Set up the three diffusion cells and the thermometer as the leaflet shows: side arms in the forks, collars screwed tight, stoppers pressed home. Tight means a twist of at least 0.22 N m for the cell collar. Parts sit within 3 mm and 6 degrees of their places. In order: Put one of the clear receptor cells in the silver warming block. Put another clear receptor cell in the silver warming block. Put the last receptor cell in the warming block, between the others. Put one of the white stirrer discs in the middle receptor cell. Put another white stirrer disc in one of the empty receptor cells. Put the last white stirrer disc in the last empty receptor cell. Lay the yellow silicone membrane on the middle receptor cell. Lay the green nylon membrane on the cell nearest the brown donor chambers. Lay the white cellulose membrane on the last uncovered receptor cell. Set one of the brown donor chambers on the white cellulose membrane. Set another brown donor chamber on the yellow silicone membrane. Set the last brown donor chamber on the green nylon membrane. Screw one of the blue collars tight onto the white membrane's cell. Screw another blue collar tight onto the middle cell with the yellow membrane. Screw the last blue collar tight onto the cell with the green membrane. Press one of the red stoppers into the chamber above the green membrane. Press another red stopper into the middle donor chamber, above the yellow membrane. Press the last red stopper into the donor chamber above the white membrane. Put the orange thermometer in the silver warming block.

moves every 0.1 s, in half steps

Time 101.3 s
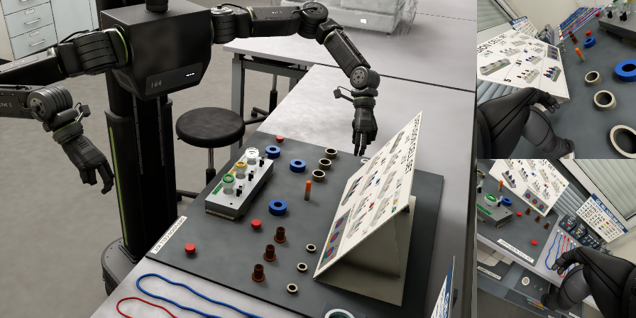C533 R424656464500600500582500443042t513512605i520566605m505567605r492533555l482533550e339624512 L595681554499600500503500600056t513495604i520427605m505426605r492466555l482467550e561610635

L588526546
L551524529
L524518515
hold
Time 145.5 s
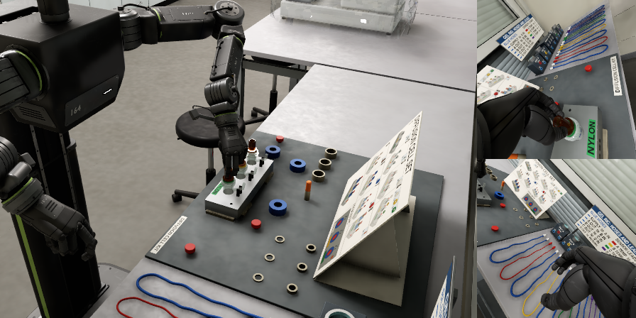C533 R430644399500600500599500484042t513512605i520566605m505567605r492533555l482533550e334612406 L497672504500600499465501594014t512475604i520449606m505448605r491464547l482465543e492602597

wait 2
L497500501
hold
Lt501489497i499506498m500504498
Lt500496499i500502499m500502499
Lt500501500i500499500m500499500
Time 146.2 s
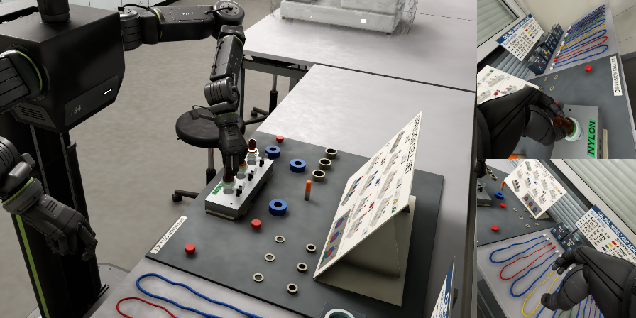C533 R431644399500600500599500484042t513512605i520566605m505567605r492533555l482533550e334612406 L497672504500600499465500594014t513475604i521449606m505448605r491464547l482465543e492602597

Li500499500m500499500
Lt500502500i500498500m500498500
Lt500502500i500498500m500497500
Lt500505500i500494500m500494500r500500501l500500501
Lt500510500i499489500m500490500r500502503l500501503
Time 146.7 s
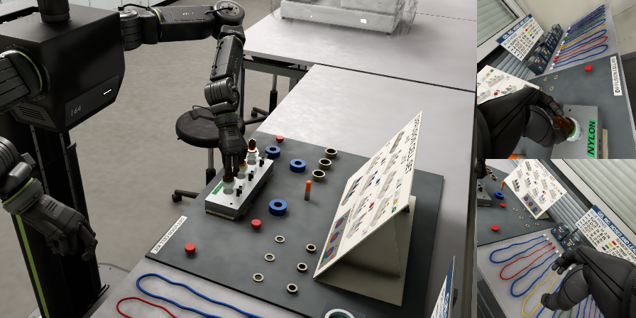C533 R431644399500600500599500484042t513512605i520566605m505567605r492533555l482533550e334612406 L497672504500600499465500594024t512479604i521444606m505443605r491464548l481465543e492602597

Lt500514500i499484500m500486500r501503504l501502503
Lt500517500i499483500m500483500r500501504l500501503
Lt500519500i500482500m500482500r500500503
Lt500513500m500487500r500500503l500500501
